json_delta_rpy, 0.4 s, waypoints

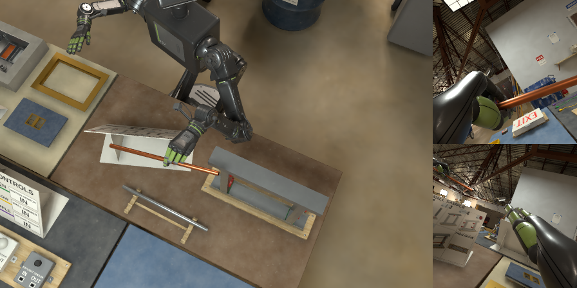R 330 -302 200, 45 67 -58, 59 27 77, 30, tips 56 104 74, 27 144 97, 4 154 102, -17 145 97, -39 121 88. L 516 396 420, 80 6 -60, -58 -14 -80, 0, tips 15 -38 123, 17 -49 124, 6 -45 63, -10 -43 56, -22 -42 51. Base. Camera 732 816 1710, -28 -24 -93, -66 75 0

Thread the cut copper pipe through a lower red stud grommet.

{"right": {"position": {"x": -0.2, "y": -0.3, "z": -0.1}, "rotation": {"roll": 0.1, "pitch": 0.2, "yaw": -0.2}, "thumb": {"thumb_x": -0.1, "thumb_y": 0.3, "thumb_z": 0.1}, "ring": {"ring_x": 0.0, "ring_y": 0.1, "ring_z": -0.1}, "little": {"little_x": -0.5, "little_y": 1.7, "little_z": -3.3}}, "left": {"position": {"x": -26.3, "y": 8.9, "z": 62.0}, "rotation": {"roll": 1.9, "pitch": -7.0, "yaw": -0.1}, "thumb": {"thumb_x": 3.0, "thumb_y": -20.0, "thumb_z": -8.0}, "index": {"index_x": 3.0, "index_y": 15.9, "index_z": -8.4}, "middle": {"middle_x": 0.0, "middle_y": 0.8, "middle_z": 0.5}, "ring": {"ring_x": -0.1, "ring_y": -0.2, "ring_z": -0.1}, "little": {"little_x": 0.4, "little_y": 0.0, "little_z": -0.1}}, "base": {"forward": 0.1, "left": -0.3, "turn_left": 0.0}}
